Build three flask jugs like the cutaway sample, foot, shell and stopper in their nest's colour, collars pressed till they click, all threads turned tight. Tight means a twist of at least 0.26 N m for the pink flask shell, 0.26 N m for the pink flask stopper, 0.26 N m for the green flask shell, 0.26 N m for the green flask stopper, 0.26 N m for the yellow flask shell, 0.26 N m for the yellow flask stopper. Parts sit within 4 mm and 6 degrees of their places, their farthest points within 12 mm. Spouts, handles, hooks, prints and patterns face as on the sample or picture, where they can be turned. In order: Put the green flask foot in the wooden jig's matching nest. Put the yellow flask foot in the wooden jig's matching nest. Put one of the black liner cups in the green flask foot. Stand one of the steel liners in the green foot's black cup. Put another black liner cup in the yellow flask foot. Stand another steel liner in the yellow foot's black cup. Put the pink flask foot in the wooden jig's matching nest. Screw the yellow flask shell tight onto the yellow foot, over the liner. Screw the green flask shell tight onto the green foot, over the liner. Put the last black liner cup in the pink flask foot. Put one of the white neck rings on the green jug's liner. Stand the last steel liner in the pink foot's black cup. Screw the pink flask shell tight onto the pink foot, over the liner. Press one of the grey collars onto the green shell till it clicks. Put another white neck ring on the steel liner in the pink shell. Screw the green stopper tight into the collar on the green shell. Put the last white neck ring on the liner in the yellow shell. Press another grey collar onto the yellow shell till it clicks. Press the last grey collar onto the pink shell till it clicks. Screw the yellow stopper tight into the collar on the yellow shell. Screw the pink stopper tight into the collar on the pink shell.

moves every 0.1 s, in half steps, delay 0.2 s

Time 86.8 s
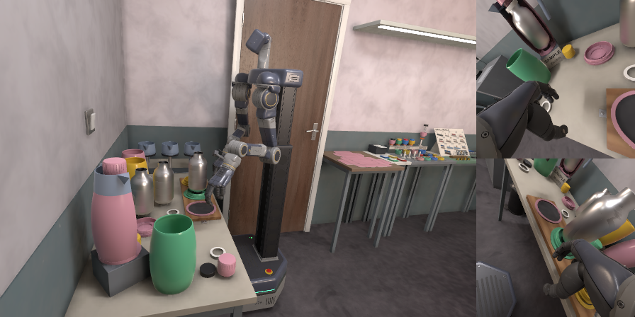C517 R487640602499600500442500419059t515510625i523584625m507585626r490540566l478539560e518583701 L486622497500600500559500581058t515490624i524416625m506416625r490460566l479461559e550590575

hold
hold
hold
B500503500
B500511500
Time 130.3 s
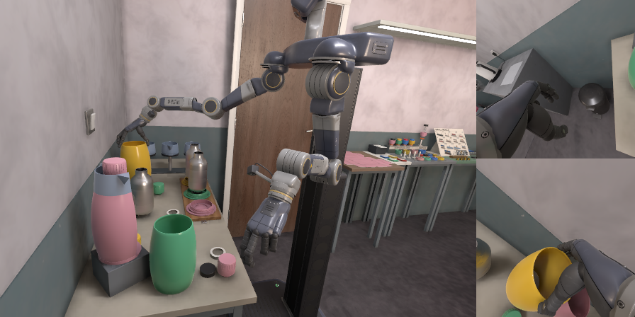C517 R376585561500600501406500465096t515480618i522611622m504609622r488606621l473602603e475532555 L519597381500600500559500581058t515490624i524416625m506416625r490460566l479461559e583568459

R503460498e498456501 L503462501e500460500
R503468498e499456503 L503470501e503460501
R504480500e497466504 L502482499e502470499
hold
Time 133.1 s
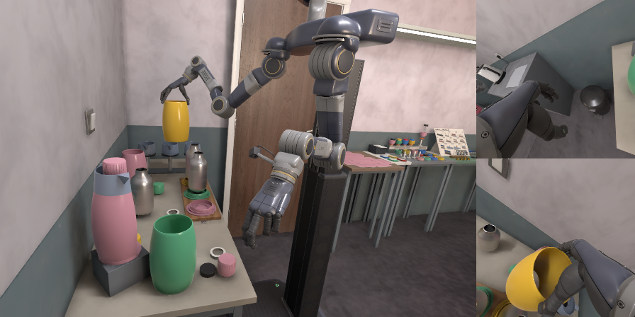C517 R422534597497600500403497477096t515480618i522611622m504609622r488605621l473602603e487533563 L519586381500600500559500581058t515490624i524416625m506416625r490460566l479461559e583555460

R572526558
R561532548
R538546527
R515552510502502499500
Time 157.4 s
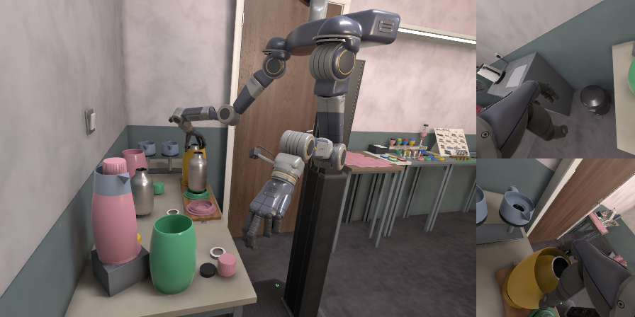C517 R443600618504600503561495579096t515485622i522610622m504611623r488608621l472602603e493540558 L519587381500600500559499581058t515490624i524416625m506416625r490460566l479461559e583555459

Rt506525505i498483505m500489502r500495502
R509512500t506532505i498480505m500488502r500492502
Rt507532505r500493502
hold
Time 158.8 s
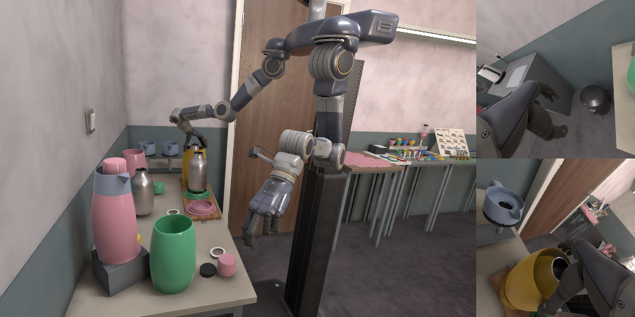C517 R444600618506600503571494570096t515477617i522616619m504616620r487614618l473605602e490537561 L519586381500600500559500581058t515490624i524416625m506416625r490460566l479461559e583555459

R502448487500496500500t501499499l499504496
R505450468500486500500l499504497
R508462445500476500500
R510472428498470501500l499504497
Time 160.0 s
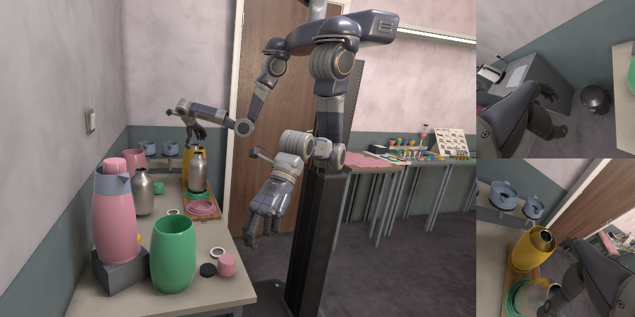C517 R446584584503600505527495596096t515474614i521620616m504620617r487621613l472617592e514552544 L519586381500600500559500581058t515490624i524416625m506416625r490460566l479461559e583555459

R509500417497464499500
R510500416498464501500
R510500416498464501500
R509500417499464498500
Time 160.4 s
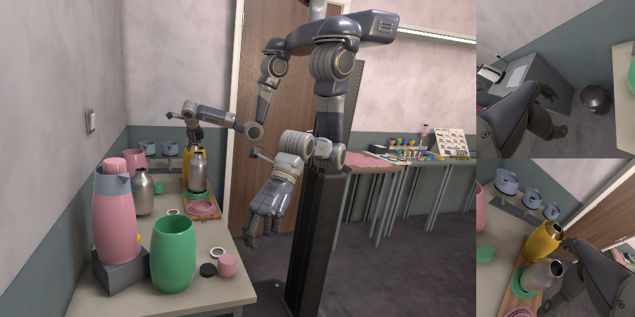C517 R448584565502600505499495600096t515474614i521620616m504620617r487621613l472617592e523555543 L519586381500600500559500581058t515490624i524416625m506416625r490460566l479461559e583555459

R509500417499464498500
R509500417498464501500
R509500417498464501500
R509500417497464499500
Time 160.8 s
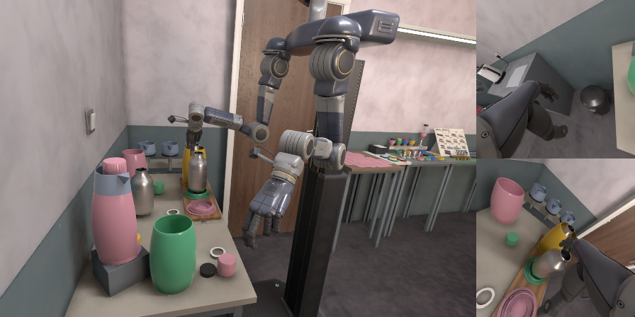C517 R450584546501600505472495596096t515474614i521620616m504620617r487621613l472617592e528556544 L519586381500600500559500581058t515490624i524416625m506416625r490460566l479461559e583555459

R509500417497464499500
R509500417498464501500
R510498416500464500500
R510498416499464498500
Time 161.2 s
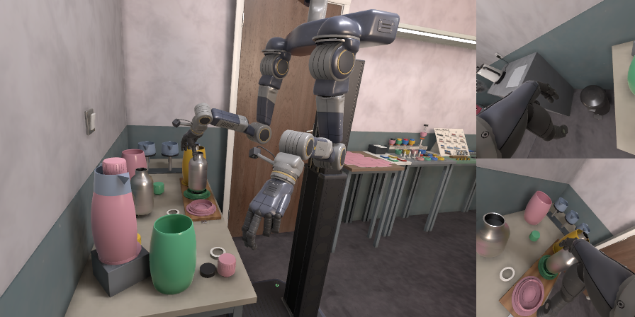C517 R451584527499600504446496584096t515474614i521620616m504620617r487621613l472617592e530556543 L519586381500600500559500581058t515490624i524416625m506416625r490460566l479461559e583555459

R509500417497464499500
R510500419497462499500
R510500419497464499500
R509500417497464499500
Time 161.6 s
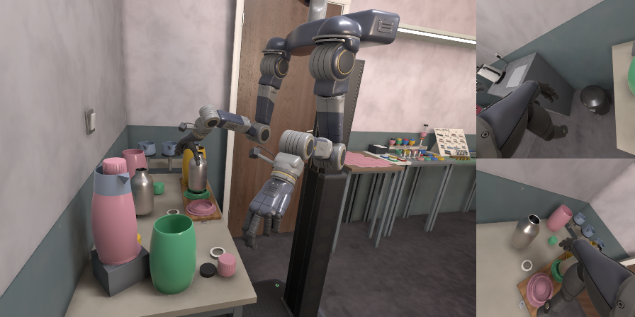C517 R453584508499600504425496566096t515474614i521620616m504620617r487621613l472617592e528556541 L519586381500600500559500581058t515490624i524416625m506416625r490460566l479461559e583555459

R509502417500464500500
R510504419500464500500
R510504419497464499500
R510506419497464499500
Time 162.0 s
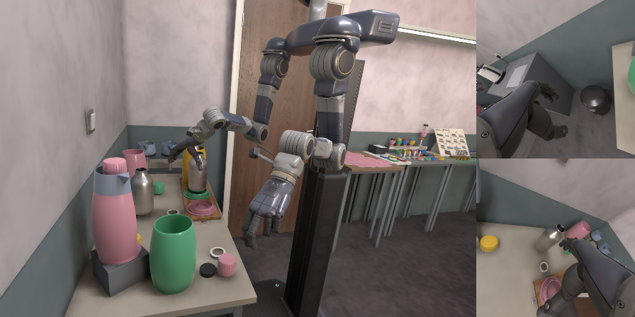C517 R454585489498600503410497542096t515474614i521620616m504620617r487621613l472617592e525555537 L519586381500600500559500581058t515490624i524416625m506416625r490460566l479461559e583555459

R507508418497464499500
R508510420499464498500
R510512419500464500500
R510514419498464501500
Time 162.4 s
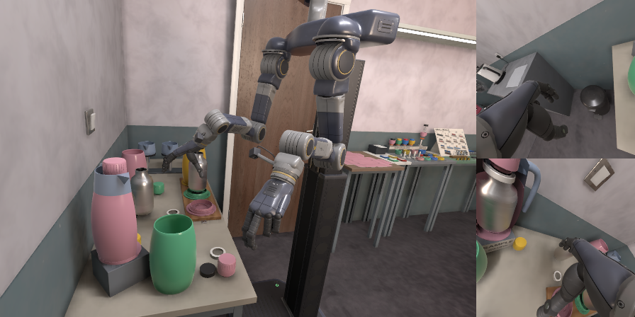C517 R455587470499600502401498516096t515474614i521620616m504620617r487621613l472617592e522553532 L519586381500600500559500581058t515490624i524416625m506416625r490460566l479461559e583555459

R508516420497464499500
R509518422499462498500
R509518422499464498500
R509518422497464499500
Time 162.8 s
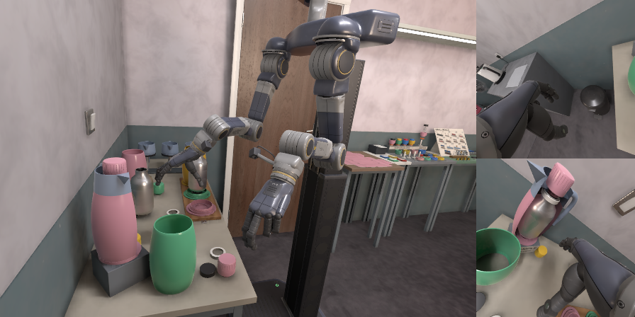C517 R457590452499600502401499488096t515474614i521620616m504620617r487621613l472617592e518549526 L519587381500600500559500581058t515490624i524416625m506416625r490460566l479461559e583555459

R510518419497464499500
R508520420497464499500
R507522427497466499500
R506526446500474500500
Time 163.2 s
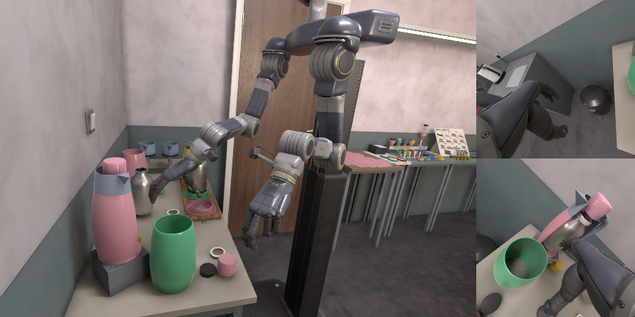C517 R458595434500600501408500461096t515474614i521620616m504620617r487621613l472617592e513544517 L519587381500600500559500581058t515490624i524416625m506416625r490460566l479461559e583555459

R505526468500484500500
R502516487
R502504499497498499500
hold
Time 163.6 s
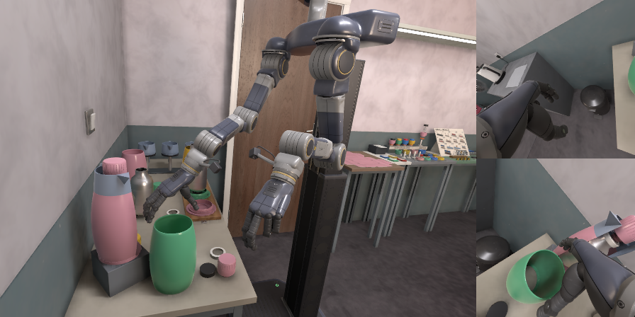C517 R459600421500600502418501443096t515474614i521620616m504620617r487621613l472617592e510536508 L519587381500600500559500581058t515490624i524416625m506416625r490460566l479461559e583555459

hold
hold
hold
hold
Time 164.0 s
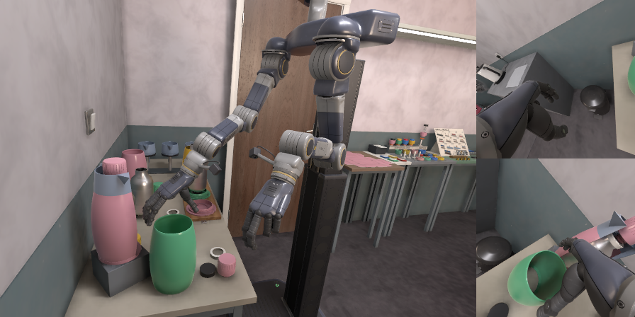C517 R459601420500600501418501442096t515474614i521620616m504620617r487621613l472617592e510536508 L519586381500600500559500581058t515490624i524416625m506416625r490460566l479461559e584555459

R502498503
R501498506
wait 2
R502498503
hold
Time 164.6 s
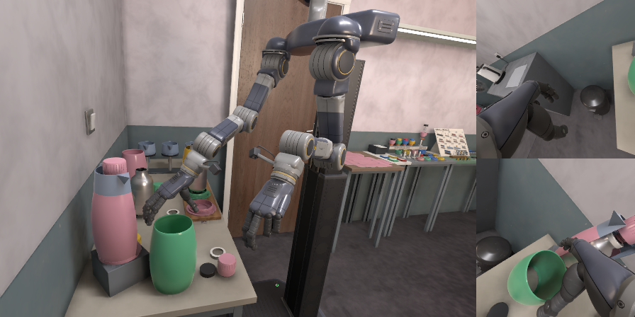C517 R459601420500600501418501442096t515474614i521620616m504620617r487621613l472617592e510536508 L519587381500600500559500581058t515490624i524416625m506416625r490460566l479461559e583555459

R502502503
R505510502498500501500
R507520501
R505528502
R503528501
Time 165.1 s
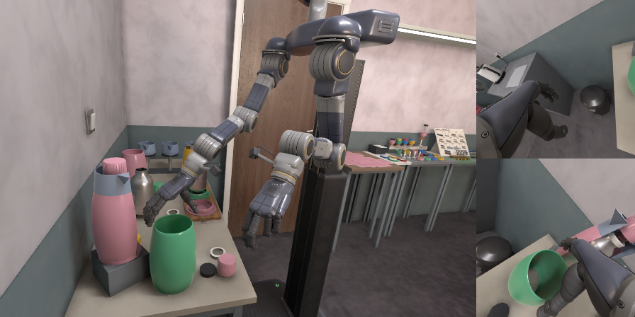C517 R460603420500600500418500442096t515474614i521620616m504620617r487621613l472617592e510537508 L519587381500600500559500581058t515490624i524416625m506416625r490460566l479461559e583555459

R501522502
R501514502
hold
hold
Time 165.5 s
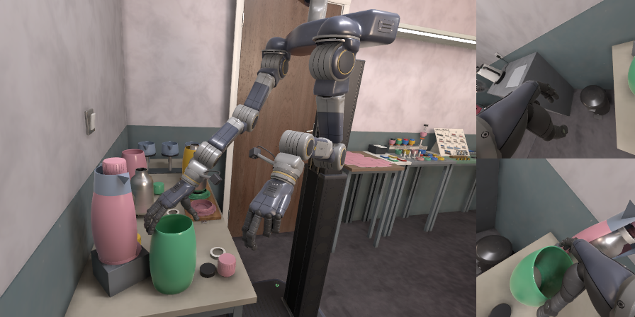C517 R460609420500600500418500442096t515474614i521620616m504620617r487621613l472617592e511535506 L519587381500600500559500581058t515490624i524416625m506416625r490460566l479461559e583555459

Rt500501501i500496502m500498501r500498501l500499501
Rt500508506i500488508m500489507r500490507l500491507
Rt500512507i500487508m500487508r500488508l500489509
Ri500492504m500488506r500488507l500489508
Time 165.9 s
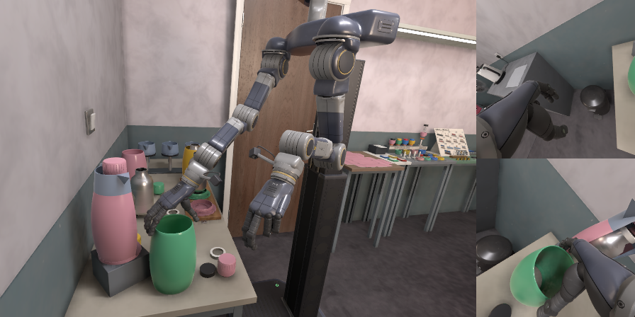C517 R460609420500600500418500442096t515474615i521618617m504619618r487620613l472616593e511535506 L519586381500600500559500581058t515490624i524416625m506416625r490460566l479461559e583555459

Rt501503501m500499500l500495504
Rt501505501i500490504m500500499r500494501l500496503
Rt500513504i500486505m500498500
Rt500519505i500485505m500494501
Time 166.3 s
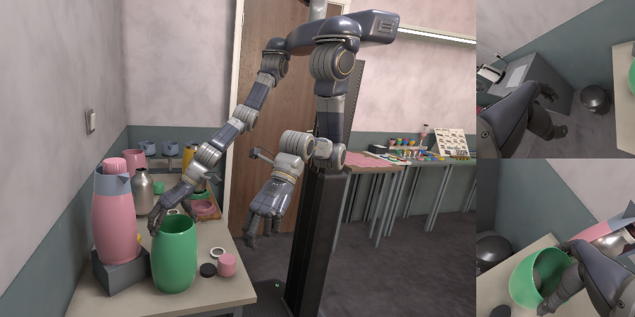C517 R460609420499600500418499442096t515478618i521612622m504610624r487606622l472605602e511535506 L519587381500600500559500581058t515490624i524416625m506416625r490460566l479461559e583555459

Rm500495501
Rt499516504r500496501
Rm500494501r501495501
Rt497514503
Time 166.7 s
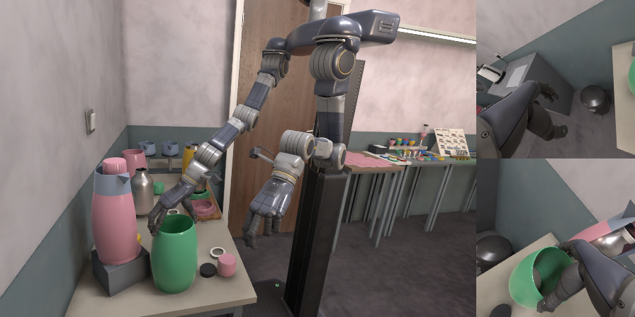C517 R460609420500600500418500442096t516482620i521611622m504610623r487605621l472602603e511535506 L519586381500600500559500581058t515490624i524416625m506416625r490460566l479461559e583555459

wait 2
R500496504
R500486504
R501468502
R503446501
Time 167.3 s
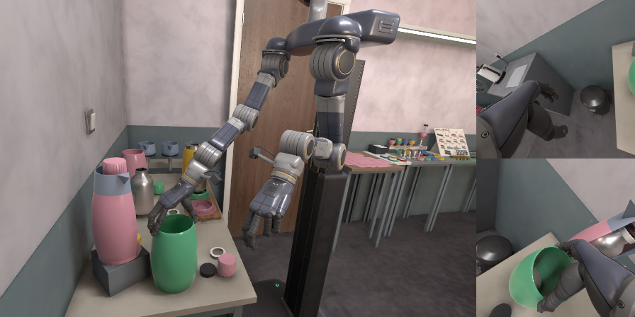C517 R460608420500600500418500442096t516482620i521611622m504610623r487604621l472602603e511535506 L519587381500600500559500581058t515490624i524416625m506416625r490460566l479461559e583555459

R501430502
R502418503t497513503m501493501
R502414503
R501418502
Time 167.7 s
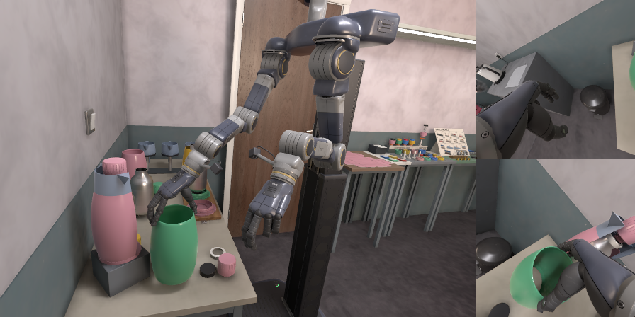C517 R460598420500600500418500442096t516482620i522611622m504610623r487604621l472602603e511537509 L519587381500600500559499581058t515490624i524416625m506416625r490460566l479461559e583555459

R501436502
R501458502
R501478502
hold
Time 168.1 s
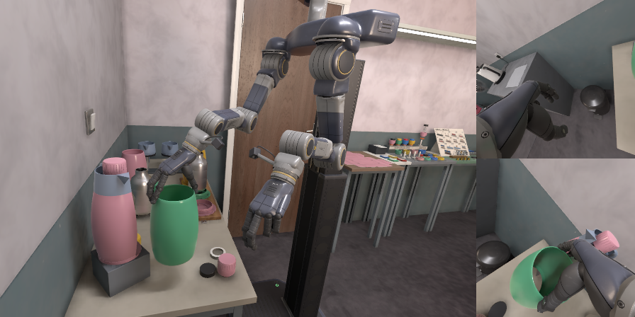C517 R460582420500600500418500442096t515482620i522611622m504610623r488604621l472602603e510537510 L519587381500600500559500581058t515490624i524416625m506416625r490460566l479461559e583555459

hold
Rt496513502i498487504m501493501r501494501
hold
B498500500
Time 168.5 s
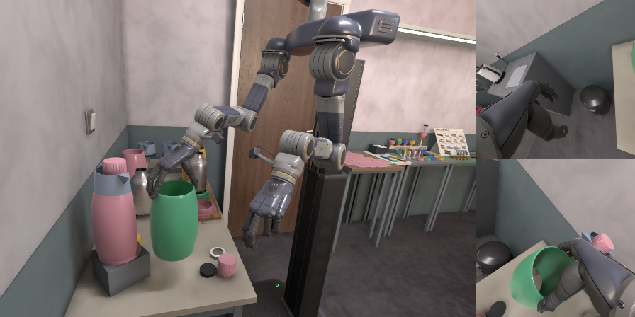C517 R460579420500600500418500442096t515482620i522611622m504610623r488604621l472602603e509537509 L519587381500600500559500581058t515490624i524416625m506416625r490460566l479461559e583555459

B488500500
B473500500
B459501500
R517488506499500503500 B451501500
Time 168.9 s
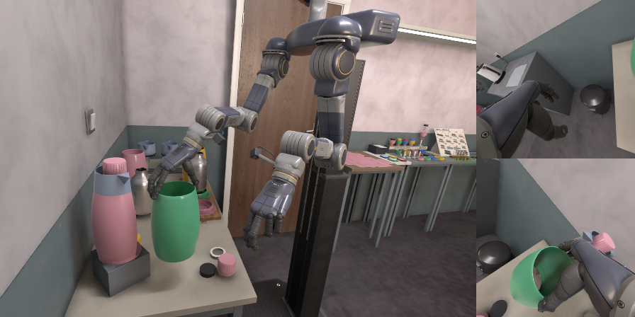C517 R462580421501600500418501442096t515483620i521610622m504610623r488605621l472602603e511537510 L521587382501600501559499581058t515490624i524416625m506416625r490460566l479461559e585555460

R515490506 B450501500
B456501500
B469501500
B487500500
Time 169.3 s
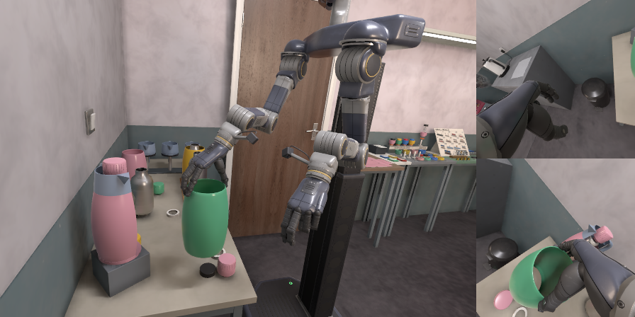C517 R486578427499600500418499442096t515483620i521610622m504610623r488605621l472602603e531537515 L545586387500600500559500581058t515490624i524416625m506416625r490460566l479461559e605555465

Rt498511502i499488504m501492501r500493502
hold
hold
hold
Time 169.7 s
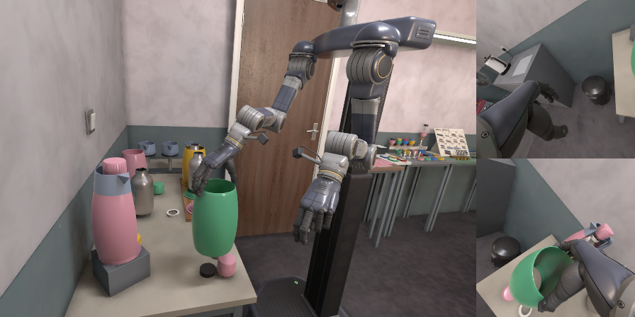C517 R489579428499600500418500443096t515482620i521610622m504610623r487605621l472602603e539537517 L548587388500600500559500581058t515490624i524416625m506416625r490460566l479461559e612555467

hold
hold
hold
hold
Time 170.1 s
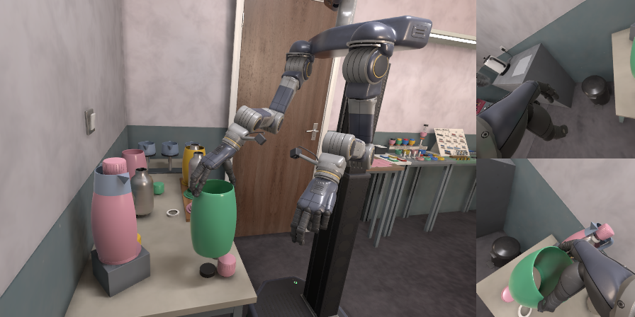C517 R490579428499600500418500442096t515482620i521610622m504610623r487605622l472602603e538537517 L549586388500600500559500581058t515490624i524416625m506416625r490460566l479461559e612555467

hold
R498488513
R500470528t496511502i499488504r501493502
R495448549
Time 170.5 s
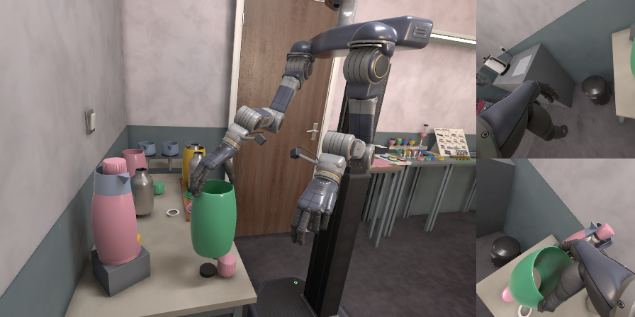C517 R489579428500600500418500442096t515482620i521610622m504610623r487605622l472602603e538537517 L548587388501600500559499581058t515490624i524416625m506416625r490460566l479461559e612555467

R489432566500502500500
R485426575500504500500
R482422579m501491502r501494501
R480420578500502500500
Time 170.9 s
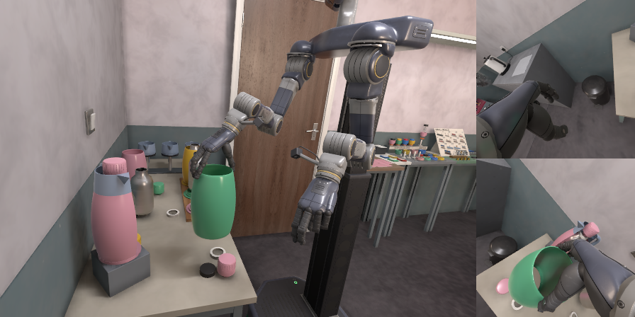C517 R487567439499600500418499443096t515482620i521610622m504610623r487605622l472602603e538541522 L548586388500600500559500581058t515490624i524416625m506416625r490460566l479461559e612555467

R481422577500502500500
R483424581502504499500
R484428582 L504498503
R482436586500502500500
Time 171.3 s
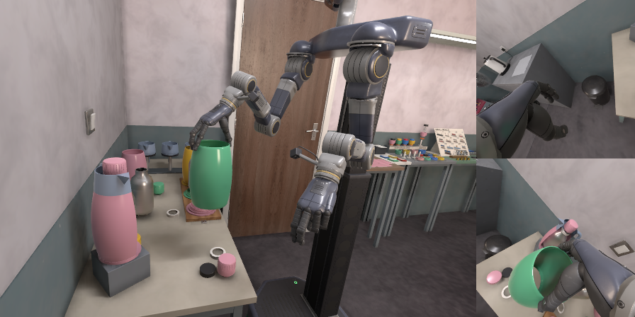C517 R483550456499600499417499445096t515482620i521610622m504610623r488605622l472602603e536543528 L548587388500600500559499581058t515490624i524416625m506416625r490460566l479461559e612555467

R479446590500502500500
R479458594
R479466597500502500500
R479476601500504500500
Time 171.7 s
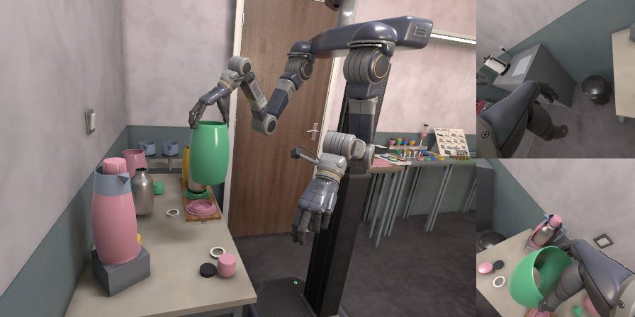C517 R479538474499600499416499446096t515482620i521610622m504610623r488605622l472602603e533543532 L548587388500600500559500581058t515490624i524416625m506416625r490460566l479461559e612555467

R478486604
R476492605502502499500t496510502i499489504r501493502
R477496607500504500500
R477498607
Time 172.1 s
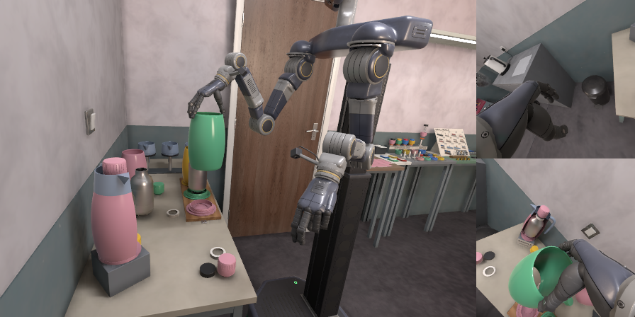C517 R474533497499600499415499448096t515482620i521610622m504610624r488605622l472602603e531544539 L548586388500600500559500581058t515490624i524416625m506416625r490460566l479461559e612555467

R477498609500502500500t497510502r501495501
R477498609
R477500607502504499500
R477498607
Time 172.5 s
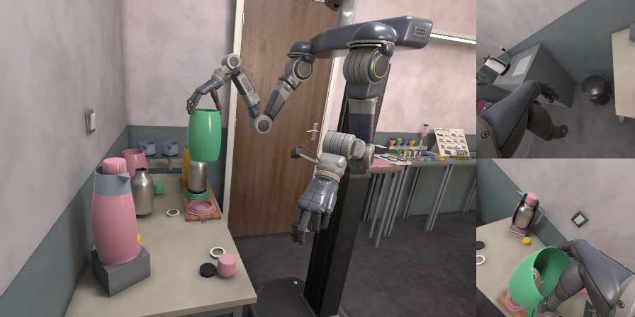C517 R468533520499600499414499450096t514482620i521611622m504609624r488604622l472602603e531546547 L548586389500600500559500581058t515490624i524416625m506416625r490460566l479461559e612555467

R477498607501502502500
R477498607501504502500
R476498608
R477498607500502500500
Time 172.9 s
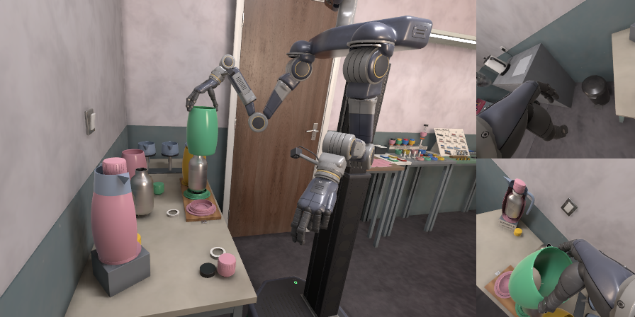C517 R463533544499600499413499452096t514481620i521611622m504609624r488604622l472602603e528545554 L548586389500600500559500581058t515490624i524416625m506416625r490460566l479461559e612555467

R477504602500502500500
R480526591t498511502i499490503m500492501r500495501
R484548573
R494562542
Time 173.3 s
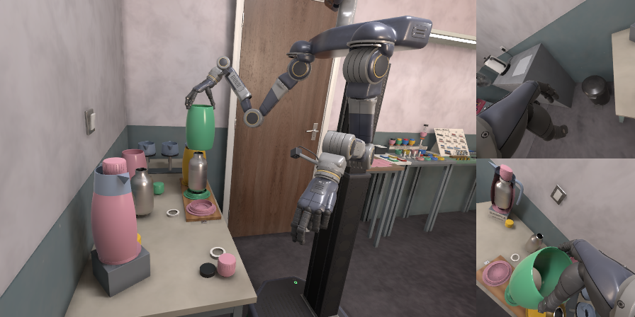C517 R457535567499600499412499453096t514482620i521610622m504609624r488604622l472602603e524542563 L548586389500600500559500581058t515490624i524416625m506416625r490460566l479461559e612555467

R501562513
R503546501
R503528498
R503514498
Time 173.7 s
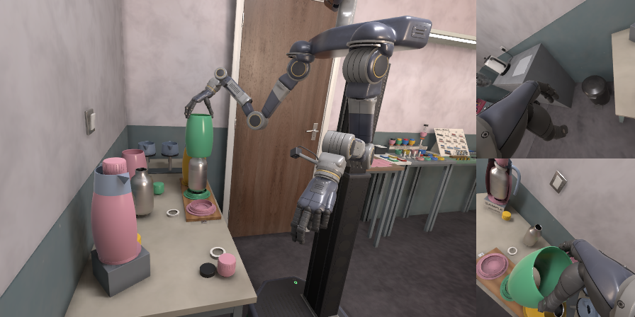C517 R456548576499600499412499453096t515482620i521610622m504610624r487605622l472602603e529545565 L548586389500600500559500581058t515490624i524416625m506416625r490460566l479461559e612555467

R502504499
hold
hold
hold
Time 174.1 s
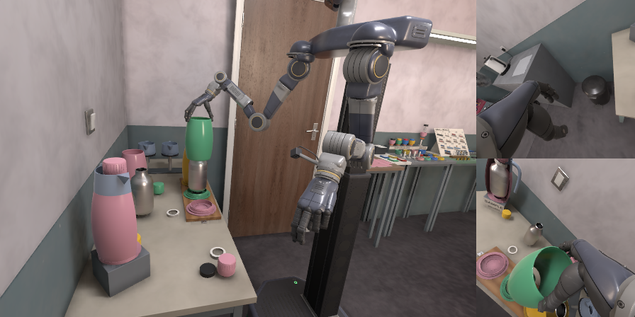C517 R455551575499600499412499453096t515482620i521610622m504610624r487605622l472602603e531547565 L548586389500600500559500581058t515490624i524416625m506416625r490460566l479461559e612555467

hold
hold
R504496495
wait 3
R503506498500498500500
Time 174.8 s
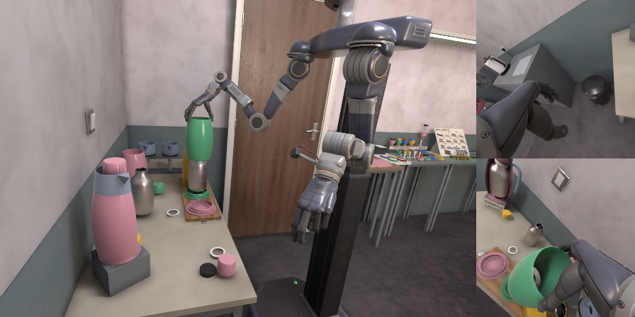C517 R456551575499600500412499453096t515482620i521610622m504610624r487605622l472602603e532547565 L548586389500600500559500581058t515490624i524416625m506416625r490460566l479461559e612555467

R503514498500492500500
R503524496501484502500
R503532496501478502500
R503540498501472502500
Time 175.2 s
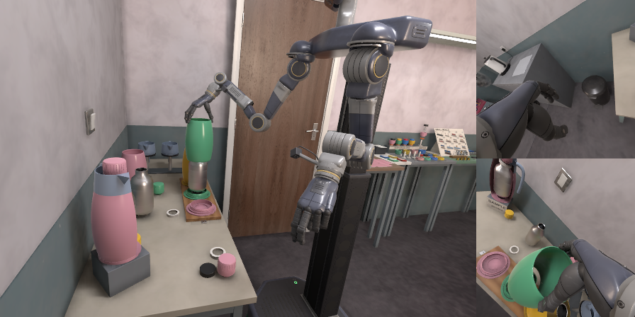C517 R456553574499600500414499449096t515482620i521610622m504610624r487605622l472602603e532547565 L548586389500600500559500581058t515490624i524416625m506416625r490460566l479461559e612555467

R504546500501468502500
R504550500500468500500
R503554501500468500500t497509502i500492503m501490502r501494502
R503554501500466500500
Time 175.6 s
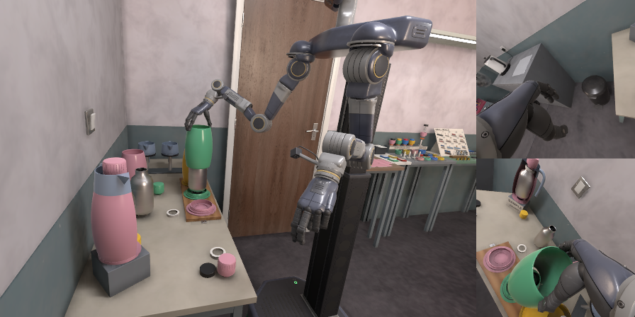C517 R456563574498600500427499432096t515482620i521610622m504610624r487605622l472602603e534548566 L548586389500600500559500581058t515490624i524416625m506416625r490460566l479461559e612555467

R503554501500466500500
R503554501501466502500
R504554503501468502500
R504554500500468500500
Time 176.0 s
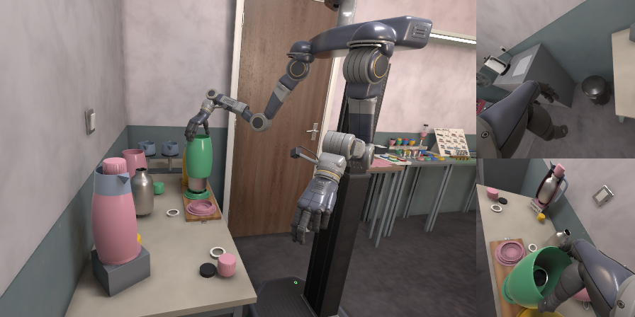C517 R456576574499600500447499415096t515482620i521610622m504610624r488604623l472602603e533547568 L548586389500600500559500581058t515490624i524416625m506416625r490460566l479461559e612555467

R504552500500466500500
R504550500501468502500
R504546500501472502500
R503532501500480500500
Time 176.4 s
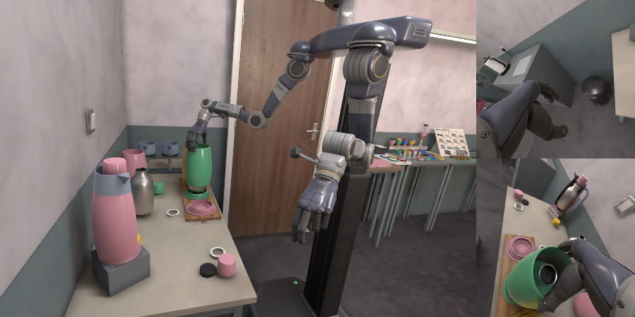C517 R456588574499600500470499404096t515482620i521610622m504610624r488604623l472602603e531545571 L548586389500600500559500581058t515490624i524416625m506416625r490460566l479461559e612555467

R503518501500488500500
R502506499
R502500499500498500500
hold
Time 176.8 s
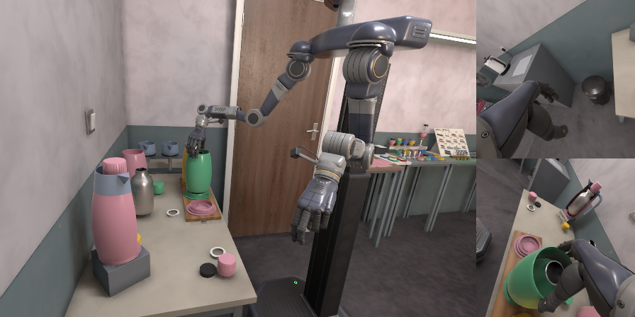C517 R456595574499600499484499401096t515482620i521610622m504610624r488604623l472602603e528543573 L548586389500600500559500581058t515490624i524416625m506416625r490460566l479461559e612555467

hold
R501498490504500503500
R498500480506500503500
R498506480507500501500
